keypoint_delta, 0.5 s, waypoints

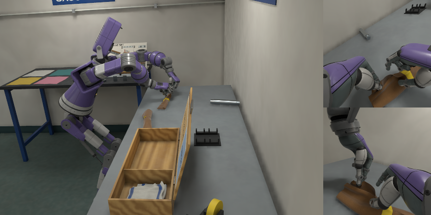R 8 717 2091, 39 86 34, 92 -34 -19, 23, tips 15 20 124, 15 74 125, 6 43 75, -10 40 66. L 31 710 2145, -30 95 -11, -87 -22 44, 0, tips 15 -40 126, 16 -53 126, 6 -45 63, -11 -43 56. Base. Camera 1628, -2 37 93, 100 6 0

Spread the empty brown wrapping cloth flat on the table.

R515491494460501510473510516t500500500r500499500 L484483494519507496520504497t504463482i507535481m500500500r500500500 B500500500
